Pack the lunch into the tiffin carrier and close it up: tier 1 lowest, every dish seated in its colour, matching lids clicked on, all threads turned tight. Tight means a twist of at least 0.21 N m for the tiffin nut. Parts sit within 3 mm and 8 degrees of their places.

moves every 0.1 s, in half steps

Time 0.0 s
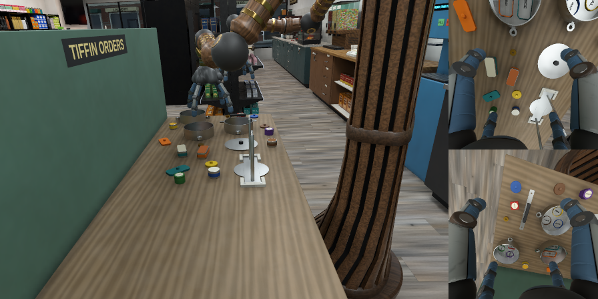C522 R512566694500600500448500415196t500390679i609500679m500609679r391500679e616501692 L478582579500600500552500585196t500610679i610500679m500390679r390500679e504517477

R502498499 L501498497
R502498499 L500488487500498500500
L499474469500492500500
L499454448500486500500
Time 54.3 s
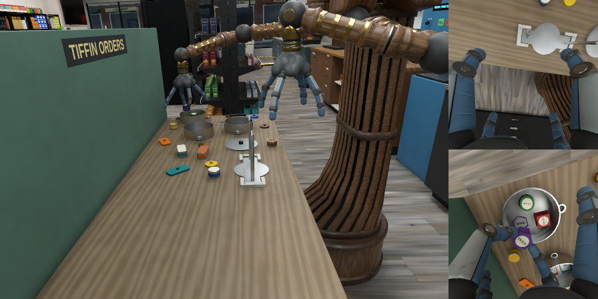C522 R436605698501600500547499412039t500471679i635500667m500529679r366500667e528511742 L551565497500600500421500562196t500610679i610500679m500390679r390500679e645523462

R487498509
hold
R504500500501498502500
hold
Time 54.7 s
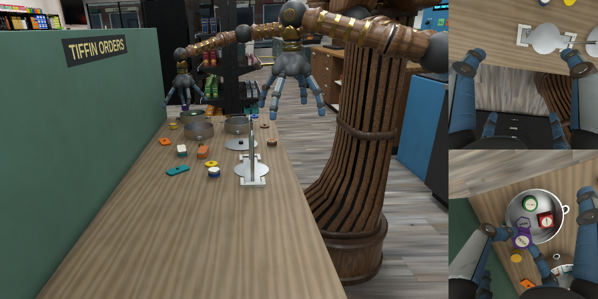C522 R435605699500600500548500412039t500471679i635500667m500529679r366500667e528511741 L551565497500600500421500562196t500610679i610500679m500390679r390500679e645523462

hold
R503518501
R503540501
R504556500498502501500
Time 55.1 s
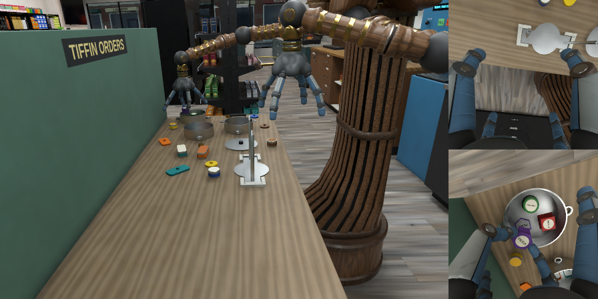C522 R435611698500600500548500412039t500471679i635500667m500529679r366500667e528514740 L551565497500600500421500562196t500610679i610500679m500390679r390500679e645523462

R505560502
R504550503e496528484
R503536501
R503524501
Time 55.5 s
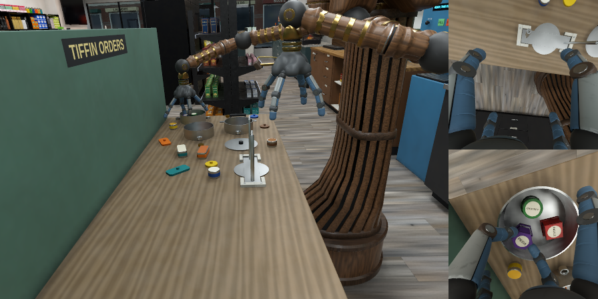C522 R435622698500600500547500412039t500471679i635500667m500529679r366500667e528520738 L551565497500600500421500562196t500610679i610500679m500390679r390500679e645523462

R503518501
hold
hold
hold
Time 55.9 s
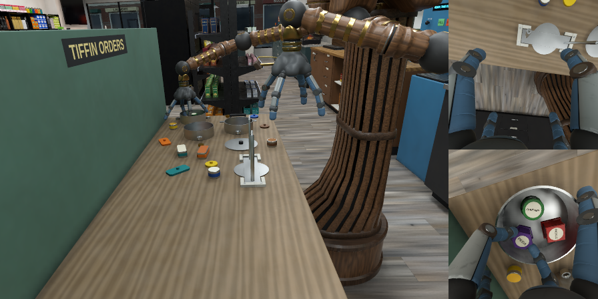C522 R435624698499600500547500412039t500471679i635500667m500529679r366500667e528522737 L551565497500600500421500562196t500610679i610500679m500390679r390500679e645523462

hold
Rt500502499m500497499
Rt500501500m500499500
Rt500499500m500501500
Rt500498500m500501500
Rt500498500m500502500
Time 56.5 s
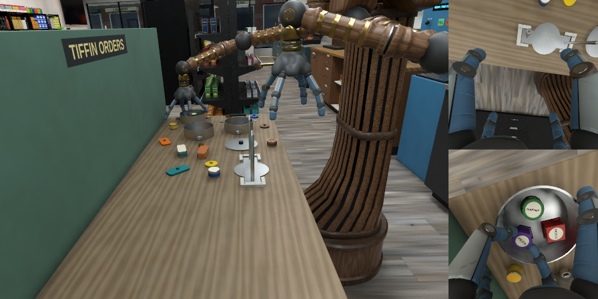C522 R435624698499600500547500412041t500470679i635500667m500530679r366500667e528522737 L551565497500600500421500562196t500610679i610500679m500390679r390500679e645523462

Rt500498500m500502500
Ri503500498r497500498
Ri507500495r493500495
Ri508500493r492500493
Ri507500494r493500494
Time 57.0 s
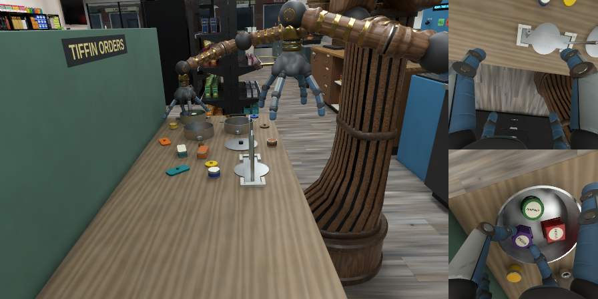C522 R435623698499600500547500412045t500468679i641500662m500532679r359500662e528522737 L551565497500600500421500562196t500610679i610500679m500390679r390500679e645523462

Rr494500495
Ri504500497
hold
R503496501
R503478501
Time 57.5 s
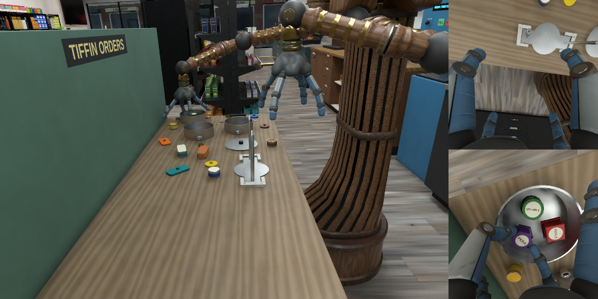C522 R435623698500600500547500412045t500468679i646500657m500532679r354500658e528522737 L551565497500600500421500562196t500610679i610500679m500390679r390500679e645523462

R502456504
R502444504
R504446503e493470499
R501466502
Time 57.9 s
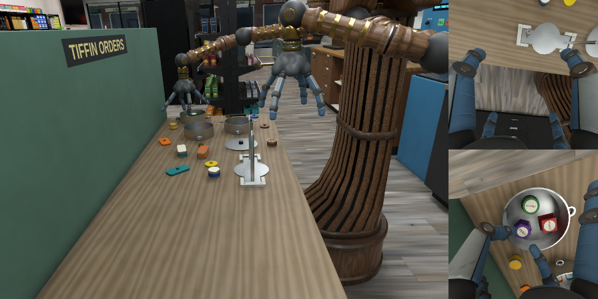C522 R435612698499600500547500412045t500468679i646500658m500532679r354500658e528516740 L551565497500600500421500562196t500610679i610500679m500390679r390500679e645523462

R503488501
hold
hold
hold
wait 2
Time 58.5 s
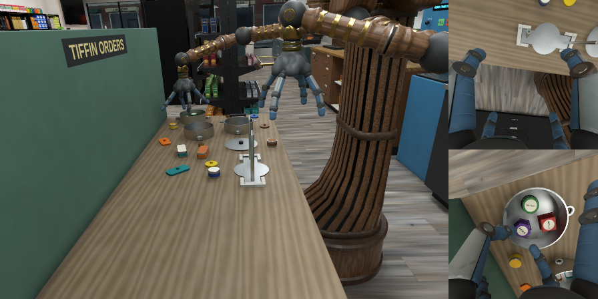C522 R435612698499600500547500412045t500468679i646500658m500532679r354500658e528515740 L551565497500600500421500562196t500610679i610500679m500390679r390500679e645523462

R504498503
hold
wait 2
Rt500496501m500504501
Rt500478506m500522505
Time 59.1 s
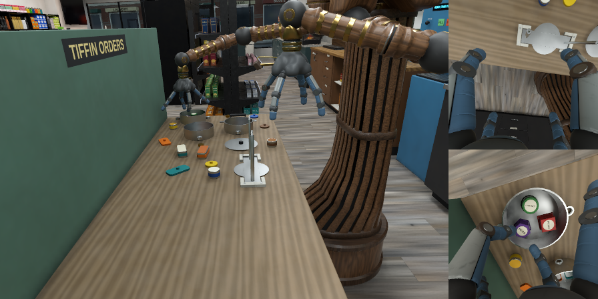C522 R435612698499600500547500412050t500465680i646500658m500534680r354500658e528514741 L551565497500600500421500562196t500610679i610500679m500390679r390500679e645523462

Rt500453507m500550506
Rt500438501m500566500
Rt500448494m500556494
Rt500466492
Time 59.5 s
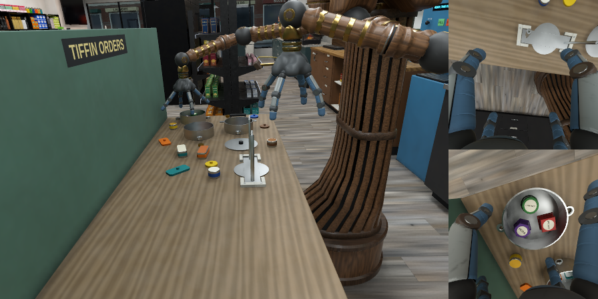C522 R435612698499600500547500412184t500399682i646500658m500601682r354500658e528514740 L551565497500600500421500562196t500610679i610500679m500390679r390500679e645523462

hold
hold
hold
Rt500501500
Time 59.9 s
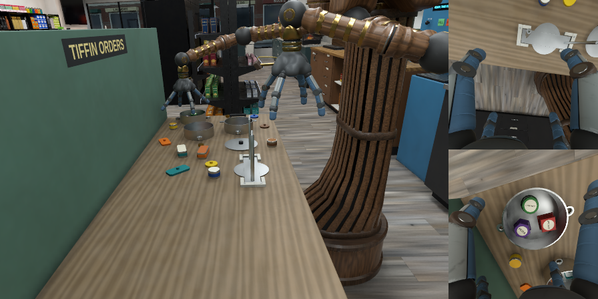C522 R435612698499600500547500412196t500388678i646500658m500609679r354500658e528514741 L551565497500600500421500562196t500610679i610500679m500390679r390500679e645523462

hold
R514498497500498500500t500510501m500495500
R537496489500496500500t500513500m500489500
R565494481500492500500t500512500m500489500
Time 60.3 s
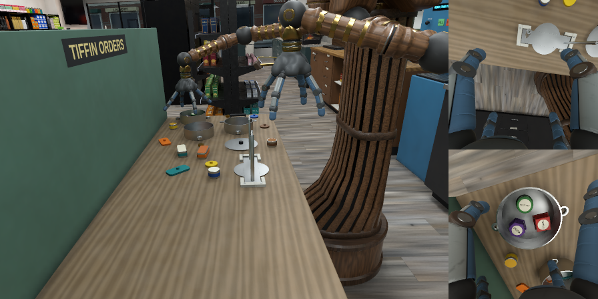C522 R440611696499600500549500413181t500400679i646500658m500601679r354500658e529514743 L551565497500600500421500562196t500610679i610500679m500390679r390500679e645523462

R588492473500488500500t500508499m500490499e526484549
R606494466500486500500t500506500m500490500e529478550
R617496460499484498500t500505500m500489500e530482547
R622498457498484496500t500506500m500488500e525486539
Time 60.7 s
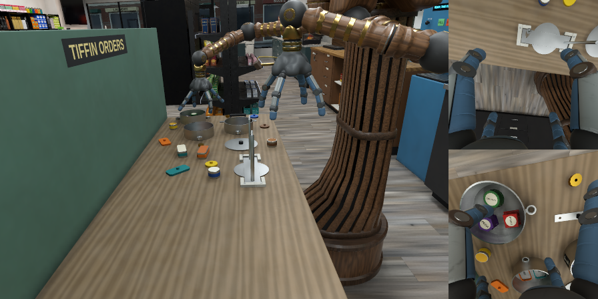C522 R464610688498600500558501419160t500408679i646500658m500588679r354500658e536509755 L551565497500600500421500562196t500610679i610500679m500390679r390500679e645523462

R625500458498484496500t500507500m500489500e526492536
R625496458499484498500t500507500m500489500e523490531
R625498458499484498500t500507500m500488500e515490519
R625500458500482496500t500508500m500488500e512496514
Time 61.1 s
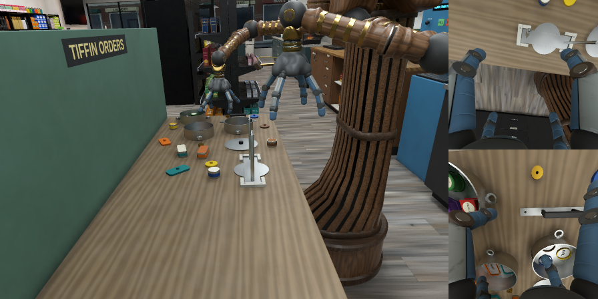C522 R491610679498600500568501427137t500417679i646500658m500574679r354500658e542506763 L551565497500600500421500562196t500610679i610500679m500390679r390500679e645523462

R624498456500482496500t500508500m500488500e507500510
R625500458499484498500t500508500m500488500e504502503
R626506460499484498500t500508500m500488500e499506498
R623504459499484498500t500508500m500488500e494508492
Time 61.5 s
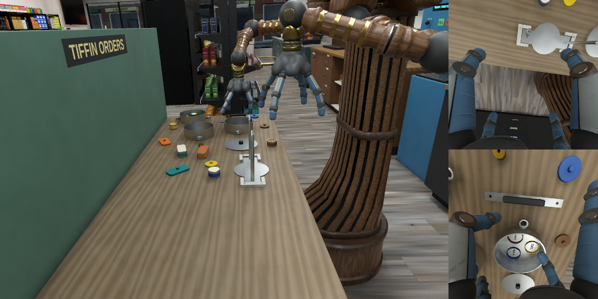C522 R518611669498600500577501436113t500428679i646500658m500560679r354500658e543505764 L551565497500600500421500562196t500610679i610500679m500390679r390500679e645523462

R625512458500484496500t500511500m500488500e486520483
R617510460501484497500t500512500m500487500e480520475
R609510462499484498500t500512500m500487495e479526468
R592508469499488498500t500512500m500487490e480526472
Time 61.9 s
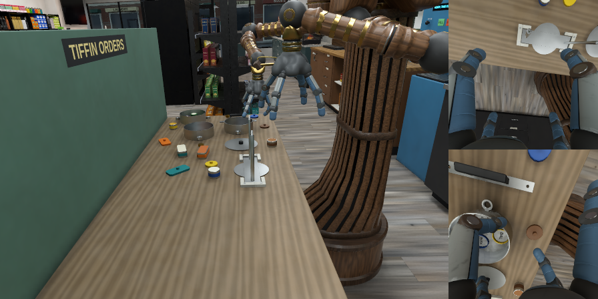C522 R542613660499600500584501445083t500442679i646500658m500544676r354500658e540510760 L551565497500600500421500562196t500610679i610500679m500390679r390500679e645523462

R570506478499492498500t500512500m500489487
R543504488501494497500t500512497m500489489
R519500497t500512492m500489493
R504500500t500511489m500490497
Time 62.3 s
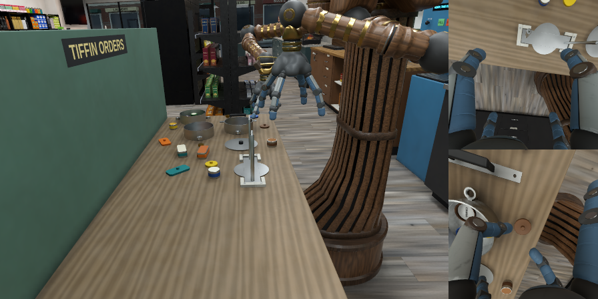C522 R550614658500600501585501448052t500458674i646500658m500530664r354500658e537513756 L551565497500600500421500562196t500610679i610500679m500390679r390500679e645523462

Rt500511488
Rt500512491m500494499
Rt500509495
Rt500507499m500497500
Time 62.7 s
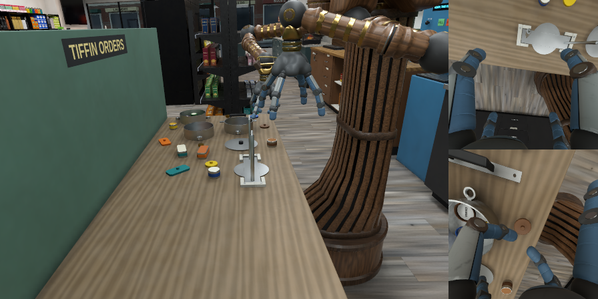C522 R550614657500600500585500448032t500472663i646500658m500523663r354500658e537513756 L551565497500600500421500562196t500610679i610500679m500390679r390500679e645523462

Rt500504500
Rt500504500
R501500502t500505500
Rt500503498i499500500m500497498
